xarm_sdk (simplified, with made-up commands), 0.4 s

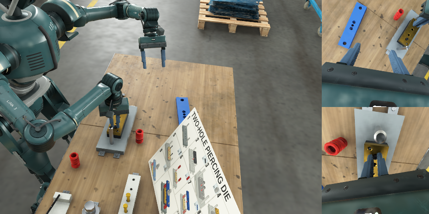R 430 -34 69, 0 0 -100, -83 -55 0, 11. L 482 233 212, 31 -44 -84, -81 -58 0, 72. Base. Camera 876 -784 925, -24 71 -66, 93 37 6
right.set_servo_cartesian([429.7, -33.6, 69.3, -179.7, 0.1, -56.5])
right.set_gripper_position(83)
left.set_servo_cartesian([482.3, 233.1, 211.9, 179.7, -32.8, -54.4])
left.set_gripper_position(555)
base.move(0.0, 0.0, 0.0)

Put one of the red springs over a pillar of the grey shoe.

right.set_servo_cartesian([429.4, -34.3, 69.3, -180.1, -0.3, -56.5])
right.set_gripper_position(161)
left.set_servo_cartesian([482.2, 232.7, 212.3, 179.7, -32.8, -54.4])
